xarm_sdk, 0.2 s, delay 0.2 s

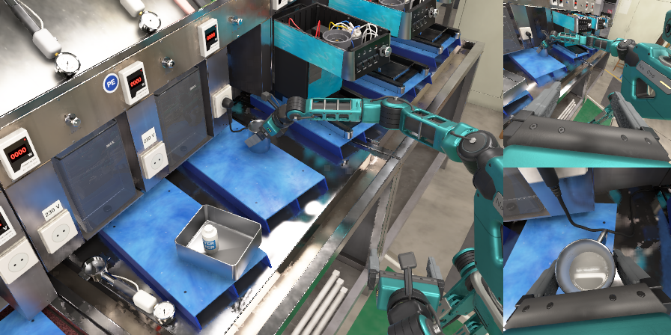R 533 -709 909, 54 -44 -72, -63 -78 0, 94. L 387 74 1165, -34 -88 -33, -93 36 -1, 94. Camera 731 574 1893, -10 -75 -66, -99 16 -4
right.set_servo_cartesian([533.4, -709.1, 908.7, 179.9, -43.9, -38.7])
right.set_gripper_position(846)
left.set_servo_cartesian([387.1, 74.1, 1164.8, -178.6, -70.9, -112.7])
left.set_gripper_position(850)

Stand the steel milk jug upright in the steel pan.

right.set_servo_cartesian([533.4, -709.1, 908.9, 179.9, -44.0, -38.9])
right.set_gripper_position(437)
